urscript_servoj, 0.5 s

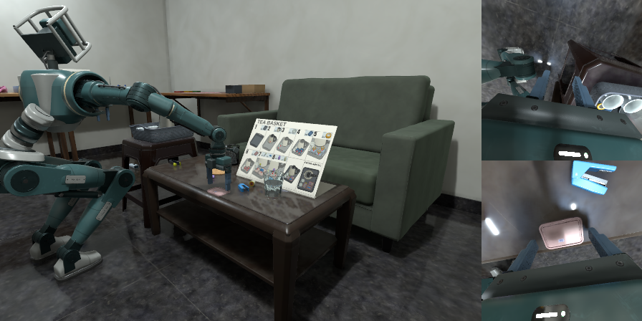R joints 61 91 -96 62 -71 60 -24, 268 -703 432, 0 0 -100, -18 -98 0, 98. L joints 85 63 -73 126 95 -101 -35, 359 242 637, 0 0 -100, 99 -15 0, 45. Torso joints 18. Base. Camera -555 -1354 817, 81 53 -26, 55 -84 -1
servoj([1.0622, 1.5914, -1.6741, 1.0811, -1.2408, 1.0419, -0.4158]) # right
rq_move(27) # right
servoj([1.4762, 1.0913, -1.2737, 2.1969, 1.6607, -1.7704, -0.6090]) # left
rq_move(150) # left
set_torso([0.018])
set_base([0.000, 0.000, 0.0000])

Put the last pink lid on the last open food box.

servoj([1.0373, 1.5707, -1.6932, 1.0596, -1.2101, 1.0070, -0.4225]) # right
